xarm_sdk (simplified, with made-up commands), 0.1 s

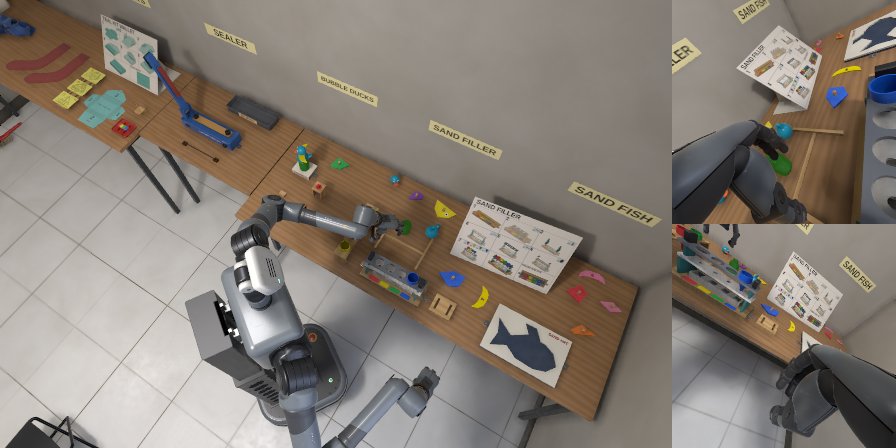R 434 -358 151, -1 0 -100, 92 39 -1, 22, tips 17 27 123, 25 66 125, 6 66 125, -13 40 67. L 597 205 157, -1 0 -100, -99 13 1, 70, tips 16 -3 123, 27 -90 125, 6 -90 125, -13 -41 66. Base. Camera 140 -463 1798, 15 44 -89, 91 -41 -5
right.set_servo_cartesian([433.8, -357.6, 150.8, -179.6, -0.1, 112.7])
right.set_gripper_position(198)
right.move_thumb(16.6, 27.4, 123.5)
right.move_index(25.3, 66.4, 124.6)
right.move_middle(5.6, 66.0, 124.7)
right.move_ring(-13.1, 40.3, 66.8)
left.set_servo_cartesian([597.0, 204.6, 156.5, 179.4, -0.3, -97.3])
left.set_gripper_position(620)
left.move_thumb(16.2, -3.4, 123.5)
left.move_index(27.5, -89.7, 124.9)
left.move_middle(5.6, -90.1, 124.7)
left.move_ring(-13.2, -40.7, 66.1)
base.move(0.0, 0.0, 0.0)

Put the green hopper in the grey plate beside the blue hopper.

right.set_servo_cartesian([433.9, -357.7, 150.7, -179.6, -0.1, 112.7])
right.move_thumb(16.6, 27.5, 123.5)
right.move_index(25.4, 66.4, 124.6)
right.move_middle(5.6, 66.1, 124.7)
right.move_ring(-13.3, 40.2, 66.9)
left.set_servo_cartesian([597.2, 255.8, 152.5, 179.3, -0.3, -103.2])
left.move_thumb(16.3, -3.5, 123.5)
left.move_index(27.1, -89.1, 124.9)
left.move_middle(5.6, -89.6, 124.7)
left.move_ring(-13.4, -40.7, 65.3)
